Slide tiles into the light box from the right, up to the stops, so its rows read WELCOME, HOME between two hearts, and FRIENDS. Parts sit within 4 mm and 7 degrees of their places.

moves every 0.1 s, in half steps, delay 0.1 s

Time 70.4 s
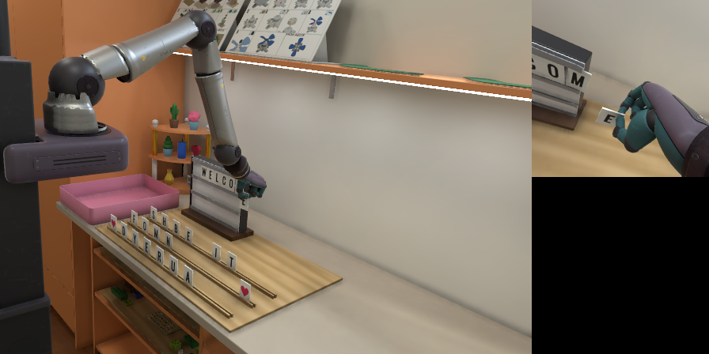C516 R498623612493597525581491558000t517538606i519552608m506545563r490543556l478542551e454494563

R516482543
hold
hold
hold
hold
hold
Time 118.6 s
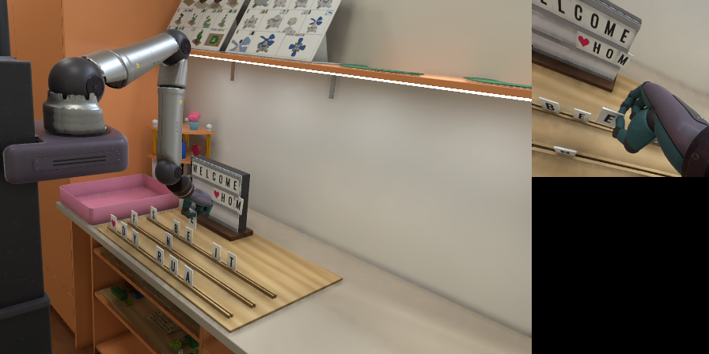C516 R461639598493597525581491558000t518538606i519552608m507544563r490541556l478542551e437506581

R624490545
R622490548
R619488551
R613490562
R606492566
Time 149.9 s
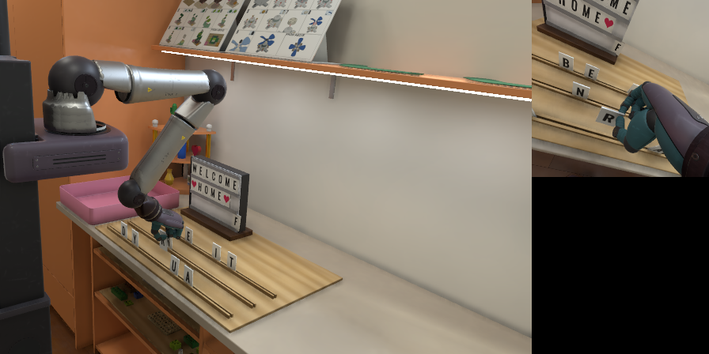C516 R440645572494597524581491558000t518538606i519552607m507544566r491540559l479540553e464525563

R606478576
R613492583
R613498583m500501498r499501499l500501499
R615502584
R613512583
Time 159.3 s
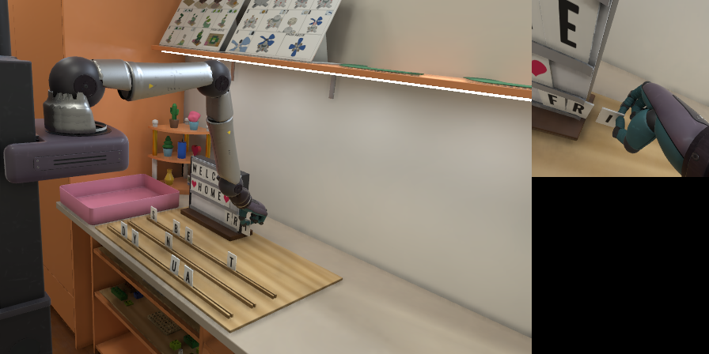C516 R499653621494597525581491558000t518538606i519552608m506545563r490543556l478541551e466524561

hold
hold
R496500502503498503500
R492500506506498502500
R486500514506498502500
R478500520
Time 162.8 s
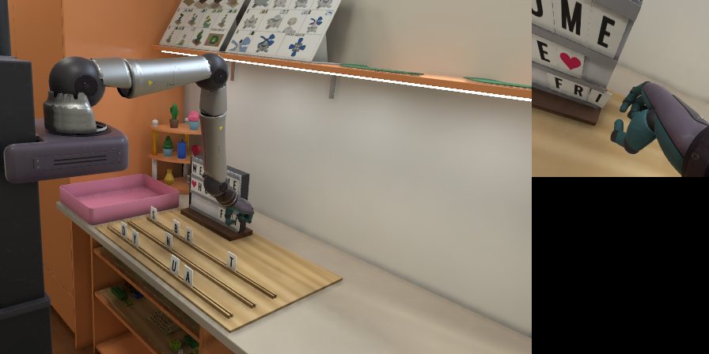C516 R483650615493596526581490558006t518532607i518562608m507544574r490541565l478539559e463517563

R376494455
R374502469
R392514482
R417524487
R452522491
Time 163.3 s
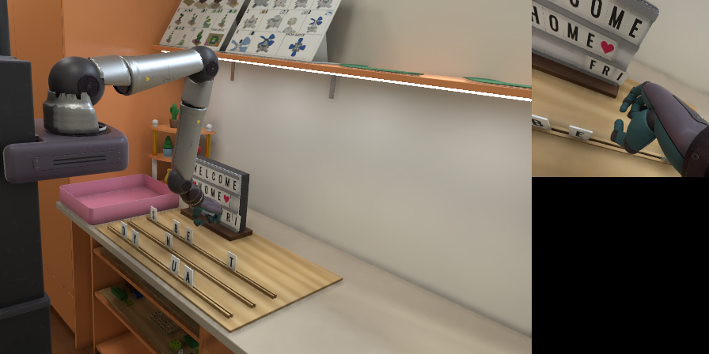C516 R458650607494597524581491558006t518532607i518562608m507544574r490541565l478539559e455518571

hold
R494502498
R498498499
hold
hold
hold
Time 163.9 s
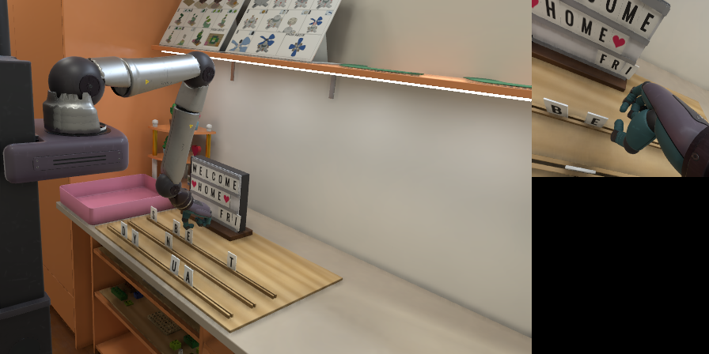C516 R454653606494597524581491558006t518532607i518562608m507544574r490541565l478539559e454520573

R492516509
R485532518
R480548520
R484548516
R491534508
hold
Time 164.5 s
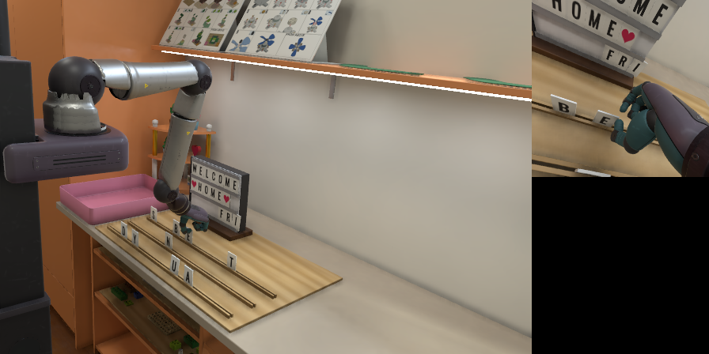C516 R451660610493597524581491558006t518532607i518562608m507544574r490541565l478539559e452528575

hold
Rt500504500i501495500
hold
Rt500504500i500495500
Ri500495500
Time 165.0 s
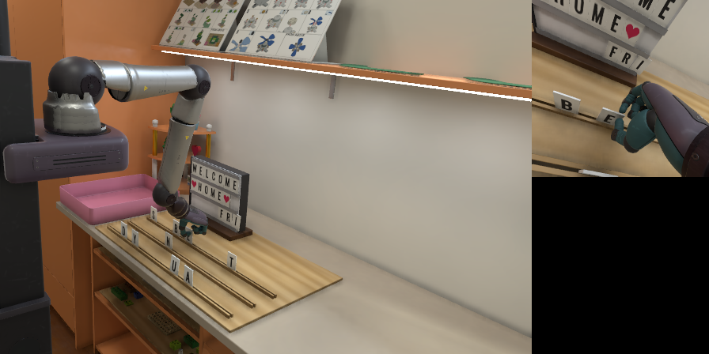C516 R451661610494597524581491558000t518536607i519558608m507544574r490541565l478539559e451529575

Ri500495500
Rt500501500i501495500
Rt500502500
Rt500500499i500499499
Rt501506496i501494496m500500499r500500499l501500499
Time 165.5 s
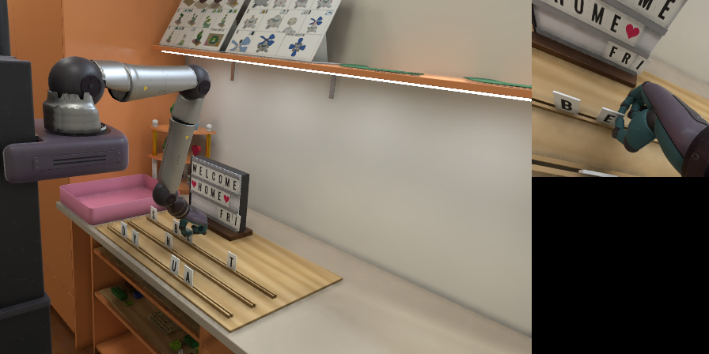C516 R451661610494597524581491558000t518537607i519553609m507544574r490541565l478539559e451529575

Rt501512492i502489492m500500497r500500497l501500497
R500494497t502515490i503486490
R503472497t502515491m500500497r500500497l501500497
R510446498t502515491i503485490m500500497r500500497l500500498
R539440497m500500497l500500498
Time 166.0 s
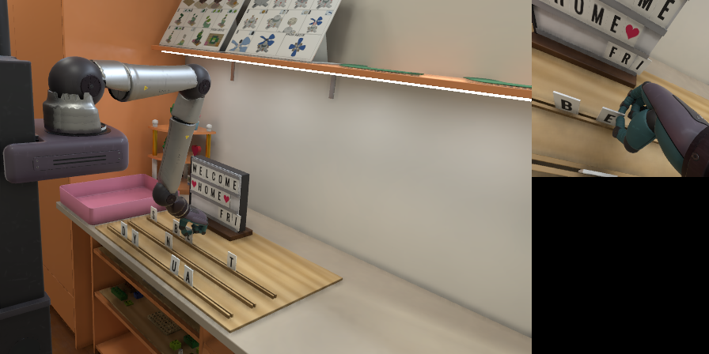C516 R451659610494597524581491558000t517538606i519552608m507544571r490541562l479539556e452525575

R572450495m500500497r500500497l500500498
R605474494
R626490497m500500497r500501497l500501498
R636502497
R638504504m500500497l500501498
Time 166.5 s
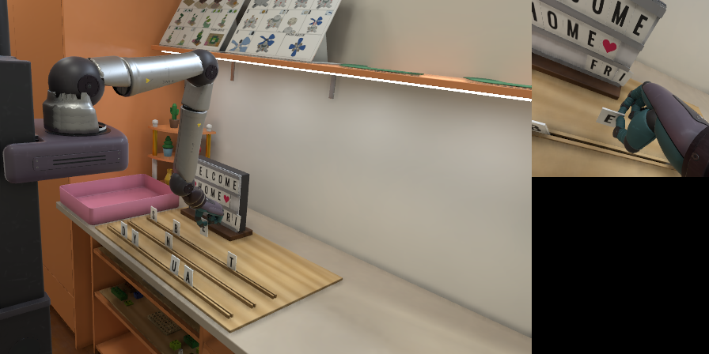C516 R469652610493597524581491558000t517538606i519552608m507544566r490541558l479540553e460519567

R634504521m500500497r499501499
R625502541
R602498552
R575496550m500501499r500501499l500501499
R540498534
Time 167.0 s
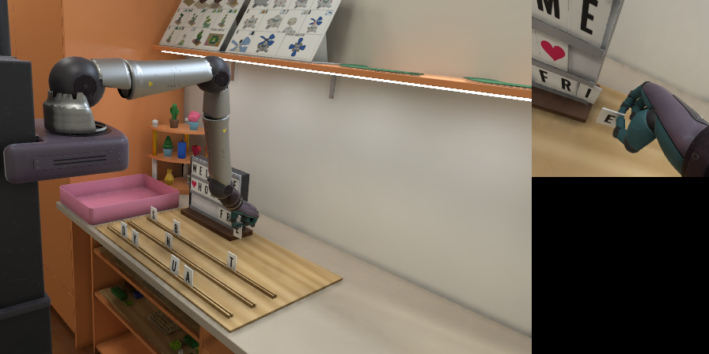C516 R496653617493597524581491558000t517538606i519552608m507544563r490542557l478541551e466523560

R517498517
hold
hold
R500498497
R498498499
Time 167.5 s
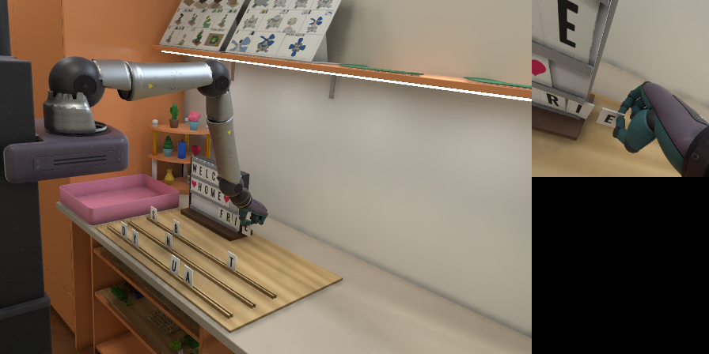C516 R500653621493597524581491558000t517538606i519552608m507545562r490543556l478542551e466524561

R493498502506500502500
R488498508509500502500
R483500514509500502500
R478498520
R474498525
R472498526
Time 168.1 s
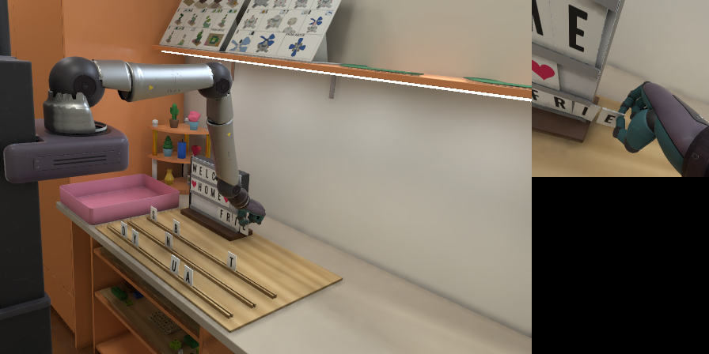C516 R496653624492596528581489557000t517538606i519552608m507545562r490543556l478542551e466526561

R473498529
R471498531
R473498529
R476498522
R485498511
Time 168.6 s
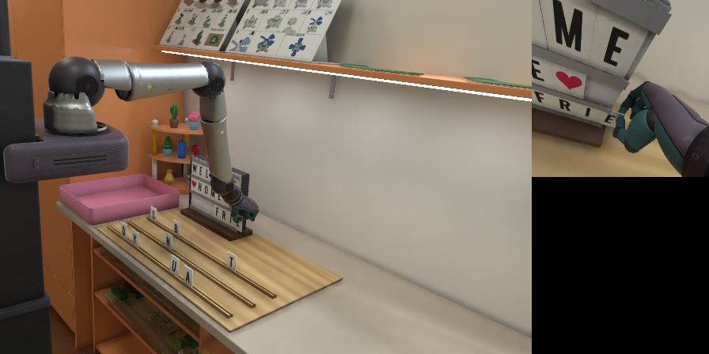C516 R491653630492596528581489557000t517538606i519552608m507545562r490543556l478542551e461526567

R493498505
hold
Rt504515491i504485488
hold
Rt503512494i503488491
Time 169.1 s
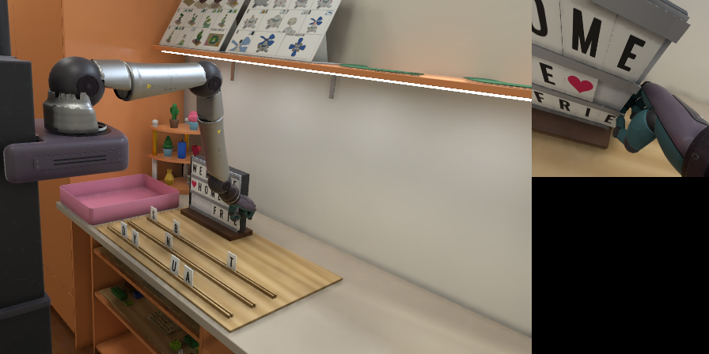C516 R489653632492596528581489557000t517538606i519552608m507545562r490543556l478542551e460526568

Rt500504498i501496497
Rt499499500i500501500
Rt499497500i499503501
Rt499494501i499505500
Rt500491501i499511499m500499505r500500503l500499504
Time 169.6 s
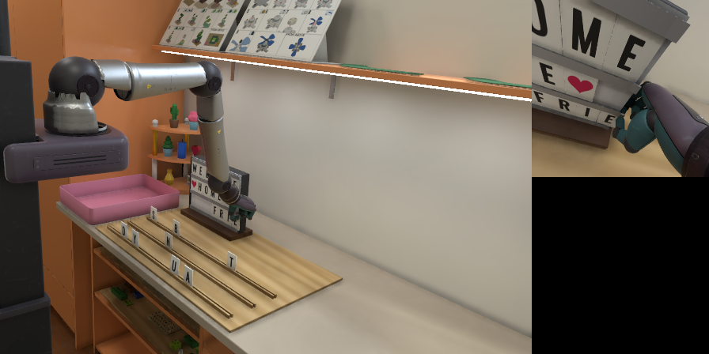C516 R489653632492596528581489557000t517536606i519554609m507545562r490543556l478542551e460526568

Rt500496500i499508499m500498507r500499504l500499503
Rt501500500m500499508r500498507l501498505
R502498494m499500506r500499504l501499502
R515496479i500499500m499500505r500501503l500500502
R526494459m500500502r500500502l500500502
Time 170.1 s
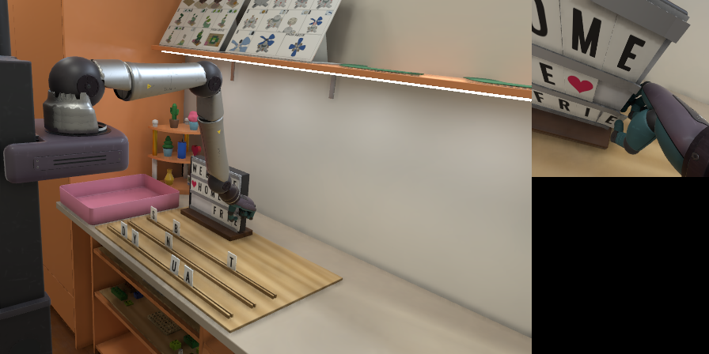C516 R490653631492596528581489557007t517532607i518563608m506543572r490541562l478540556e461526567

R518492442m500500502r500500502
R494488432500500500500
R454486427497500500500r500500501l501500502
R424484425496500499500r500499501
R404484424494500498500
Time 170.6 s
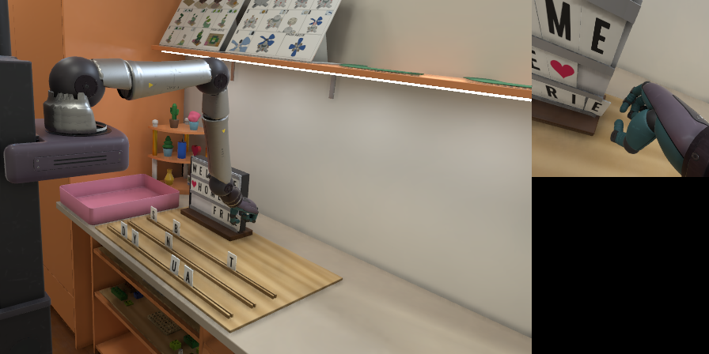C516 R489651619493596528581490557006t518532607i518562608m506543574r490541565l479539558e465520562

R396486428r500499501
R391490431496498499500
R388494437
R384498442
R383500446
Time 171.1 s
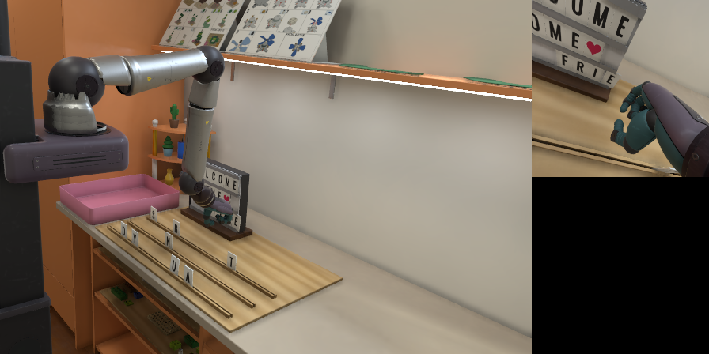C516 R466649604494597525581490558006t518532607i518562608m506543574r490540566l479540559e460516567

R384506449
R388510450
R406516457
R429520466
R460516479
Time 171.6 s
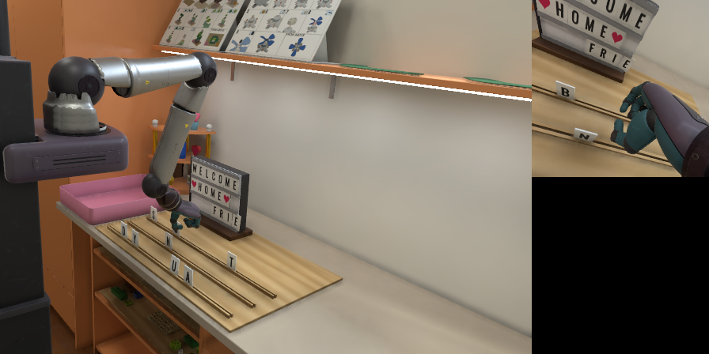C516 R443651594494597525581491558006t518532607i518562608m506543574r490540566l479540559e455523572

hold
hold
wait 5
R501500498
hold
hold
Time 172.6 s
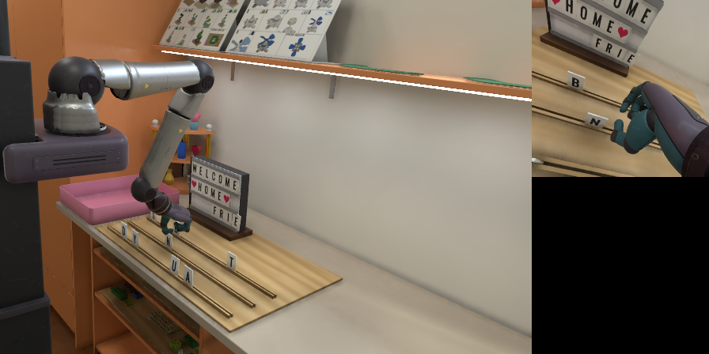C516 R440652593493597525581491558006t518532607i518562608m506543574r490540566l479540559e454525573

hold
R491516508
R483532517
R478546520
R484548516500502500500
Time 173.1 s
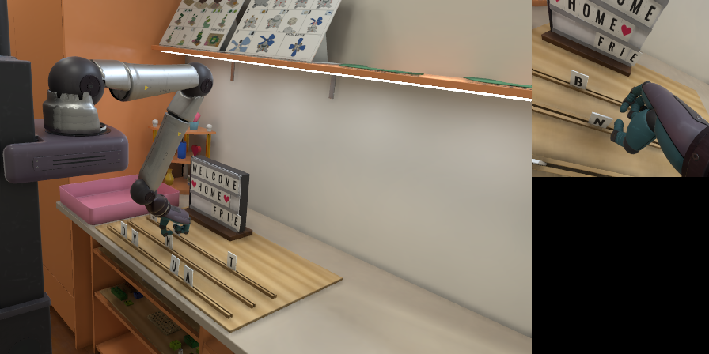C516 R438657595493597525581491558006t518532607i518562608m506543574r490540566l479540559e452530575

R491534508
hold
hold
Rt500505499i501495500
hold
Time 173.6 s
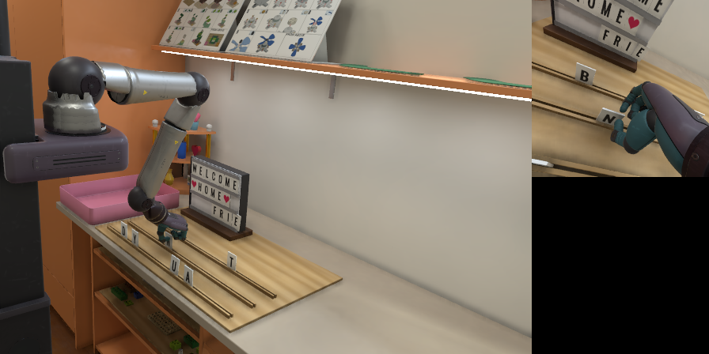C516 R436661596493597525581491558004t518533607i518561608m506543574r490540566l479540559e451534575

Rt500504500i501495500
Ri500495500
Ri500495500
Rt500501500i500495500
Rt500502500
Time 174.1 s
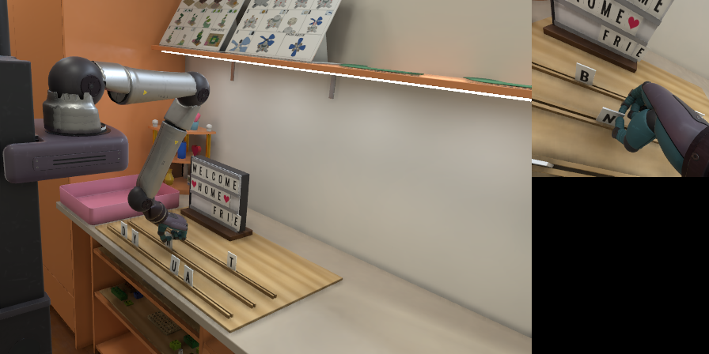C516 R436661596493597525581491558000t518537607i519553608m506543574r490540566l479540559e451534575

Rt500500499i500499499
Rt500506496i501494496m500500499r500500499l500500499
Rt501512492i502489492m500500497r500500497l500500497
R500494497t502515490i503486490
R500470497t502515491m500500497r500500497
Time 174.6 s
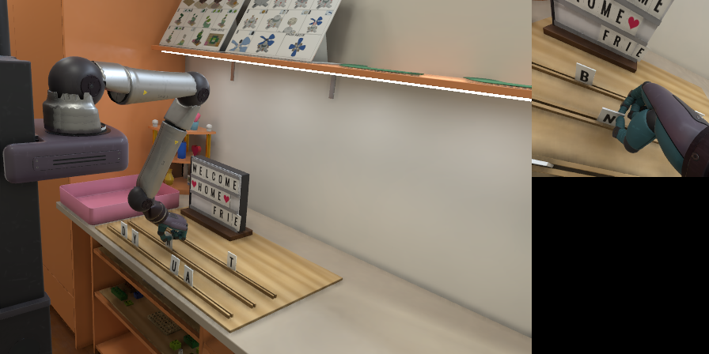C516 R436661596493597525581491558000t517538605i520552608m506543572r490540563l479540557e451534575

R503440497t502515491i502485490m500500497r500500497l501501498
R516408500m500500497l501501498
R535394506m500500497r500500497l501501498
R569414514m500500497l500500498
R600446521m500500497r500501497l500500498
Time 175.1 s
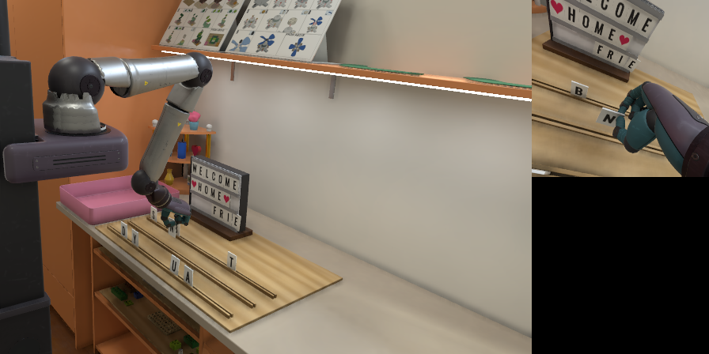C516 R441644598494597525581491558000t517538606i520552608m506543567r490540560l479541554e453516573

R626478528
R634498530m500501497l500501498
R634516530
R633530529t503516491r499501499
R629540530
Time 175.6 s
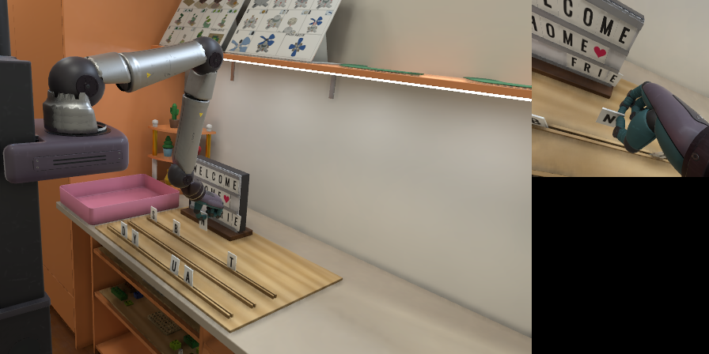C516 R469644605493597525581491558000t517538606i520552608m506544563r490541557l478541551e462511563

R625544535
R622538548i503485489m500501499r500501499
R614530560
R593516563
R571506555
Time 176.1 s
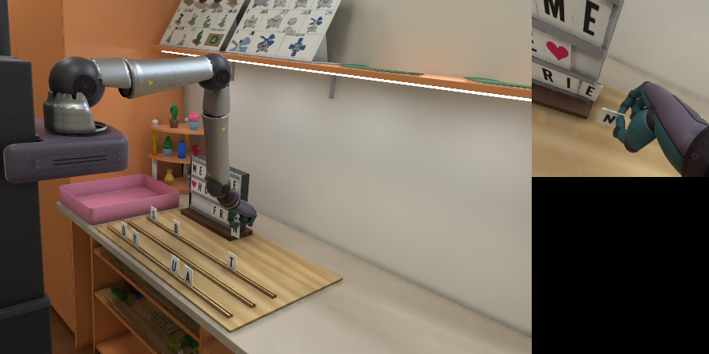C516 R494653616493597524581491558000t517538606i519552608m506545562r490542556l478542551e467522559

R540500536
hold
R503498503
R500498497501500498500
hold
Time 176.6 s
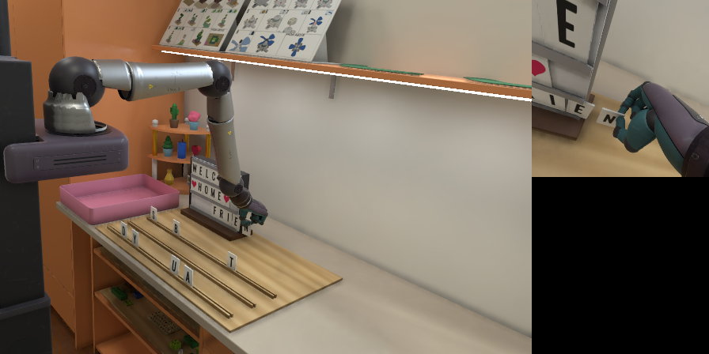C516 R500653620493597525581491558000t517538606i519552608m506545562r490542556l478542551e467524560

hold
R492498504503502503500
R487498510507502504500
R480500517
R476500522
R475498526
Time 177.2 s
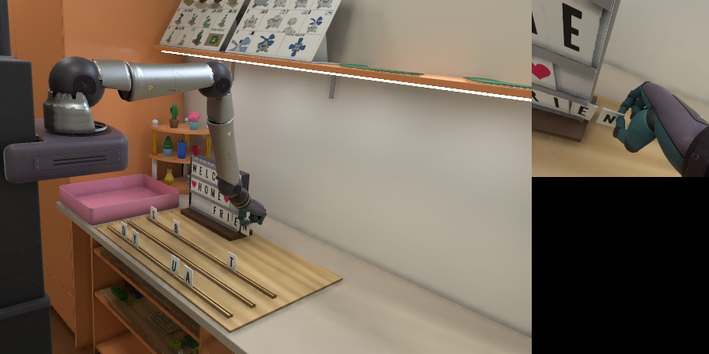C516 R498653622492596528582490557000t517538606i519552608m506545562r490542556l478542551e467526560

R474498528
R473498529
R470498529
R471498528
R476498522
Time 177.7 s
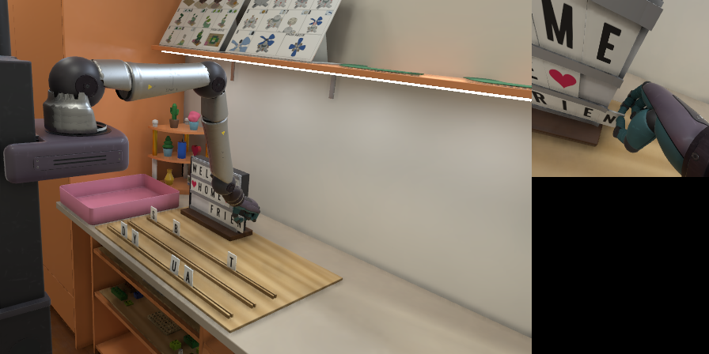C516 R492653629492596528582490557000t517538606i519552608m506545562r490542556l478542551e462526566

R486498514
hold
hold
hold
Rt504512493i503488491
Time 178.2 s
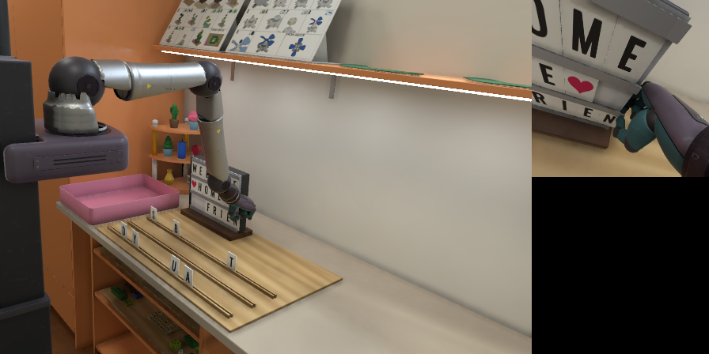C516 R489653632492596528582490557000t517538606i519552608m506545562r490542556l478542551e460526568

Rt501504498i501496497
Rt500499500i500501500
Rt500497500i500503500
Rt500494501i499505500
Rt500491500i498511500m500499505r500500503l500499501
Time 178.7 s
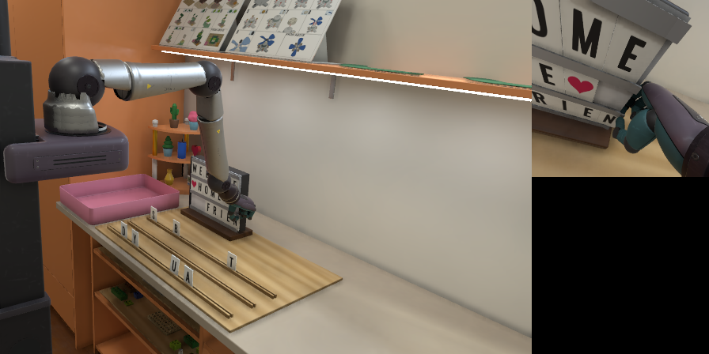C516 R489653632492596528582490557000t517535607i519555608m506545562r490542556l478542551e460526568

Rt501496500i499508499m500498507r500499504l500498505
Rm500499508r500498507l500499504
R502498494t500502500i500500499m500500506l500499503
R518496476t500501500i500499500m500500505r500499505l500500502
R529494454m500500502r500500502
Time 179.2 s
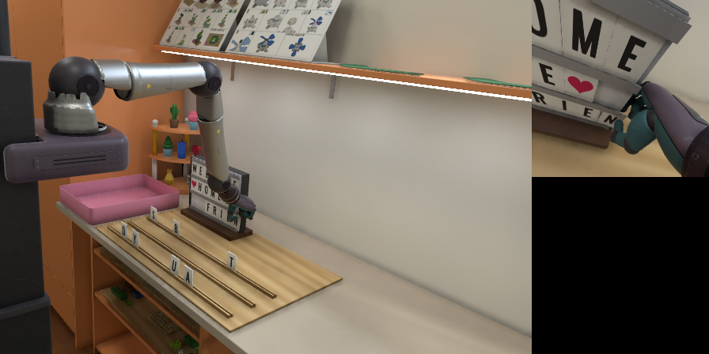C516 R490653631492596528582490557006t517532607i518562607m506544572r490540564l478540556e460525567

R513490432m500500502r500500502l501500502
R475486421497498500500
R429484419496498499500l500500502
R398482422l500500502
R378486434496498499500
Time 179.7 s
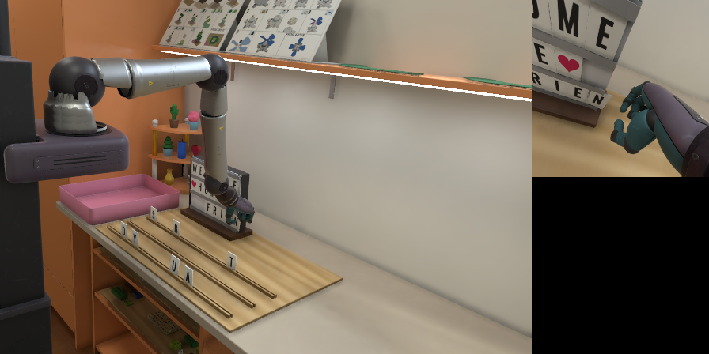C516 R484650616493596526581490558006t518532607i518562608m506543574r490540566l478540559e464519563

R368488446
R362492467
R356496481498500499500
R356500491
R353500494
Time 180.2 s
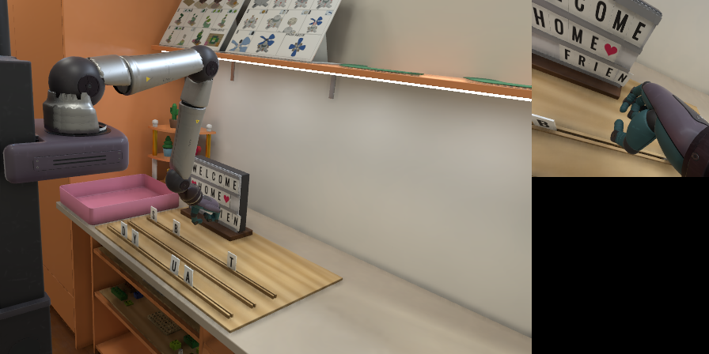C516 R454649608494597525581491558006t518532607i518562608m506543574r490540566l478540560e454516572

R356500494
R355500495
R355500495
R355500495
R355502495
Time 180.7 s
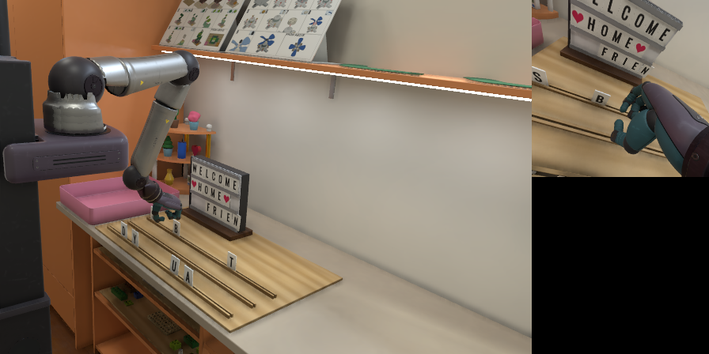C516 R423649608494597524581491558006t518532607i518562608m506543574r490540566l478540560e439522583

R360506495
R380514496
R407520495
R444518498
hold
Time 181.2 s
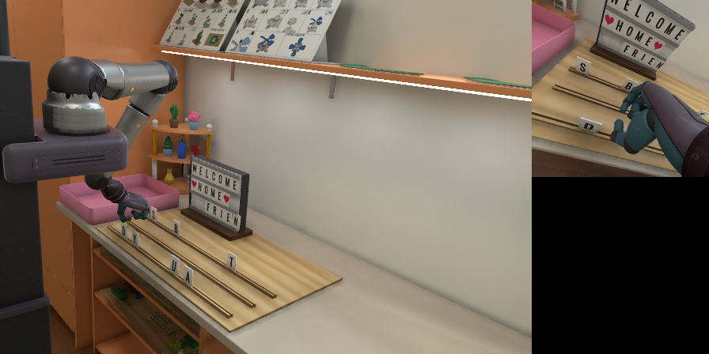C516 R399652607494597524581491558006t518532607i518562608m506543574r490540566l478540560e424530590

hold
hold
R500498497
R498500499
R491516508
R484532516
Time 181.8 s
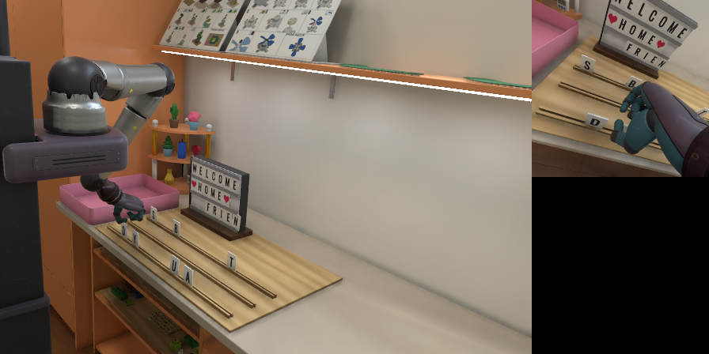C516 R398653608494597524581491558006t518532607i518562608m506543574r490540566l478540560e423531590

R480546517
R484548516
R491534508
hold
hold
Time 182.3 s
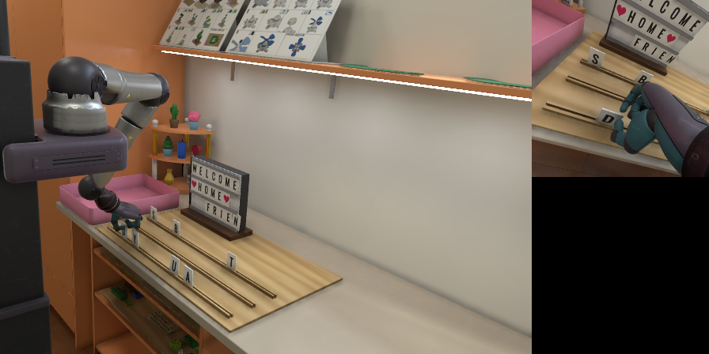C516 R395661611494597524581491558006t518532607i518562608m506543574r490540566l478540560e420539590

Rt500505500i501495500
hold
Ri501495500
Ri500495500
Ri500495500
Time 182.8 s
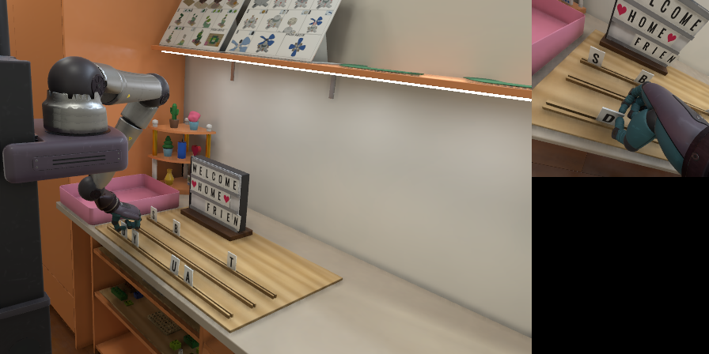C516 R395661611494597524581491558000t518537607i519556608m506543574r490540566l478540560e420539590

Rt500501500i500495500
Rt500502500
Rt500501499i500497499
Rt501507495i502492495m500500498r500501498l501500498
Rt502513491i503487491m500500497r500500497
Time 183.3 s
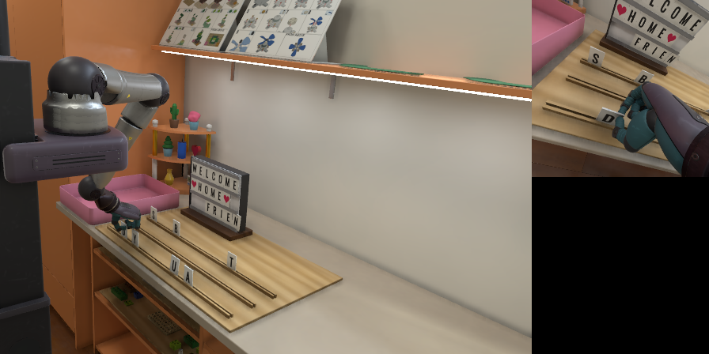C516 R395661611494597524581491558000t518538606i520552608m506543574r490540565l479540559e420539590

R500494497t502515491i503487490m500500497r500500497l501500497
R500468497t502516491i502485490m500500497r500500497
R503438497m500500497r500500497l500500498
R515406497m500500497r500500497l500500498
R538394498t503516490i504485488m500500497r500500497l500500498
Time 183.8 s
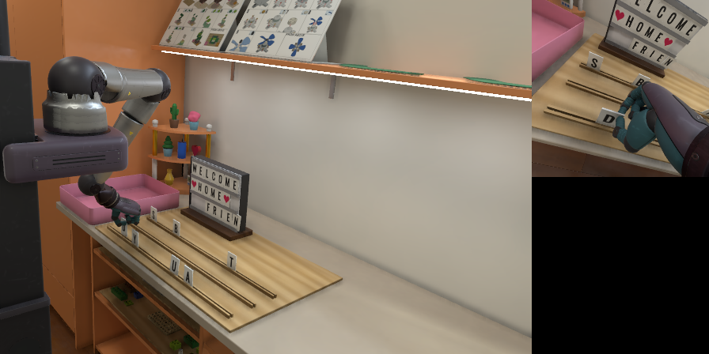C516 R396653611493597524581491558000t517538606i519552609m507544569r490540561l479540555e422531590

R576414496
R609446495m500500497r500501497l500501498
R633478495
R640492495m500500497l500501498
R644498494
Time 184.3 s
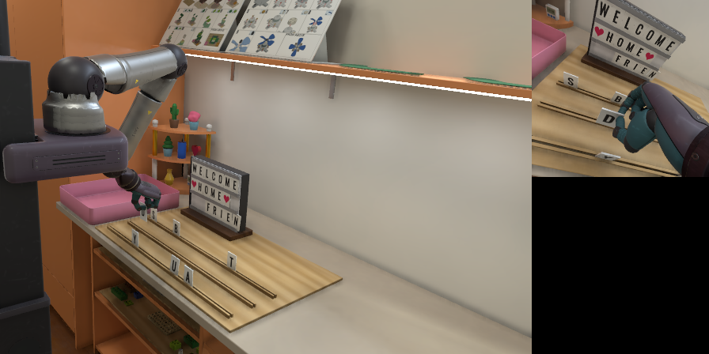C516 R418642611493597524581491558000t517538606i519552608m507544564r490541557l478541552e436515584

R644500494m500501498r500501499l500501499
R644500494
R641500494
R643502495r499501499l500500499
R641508494
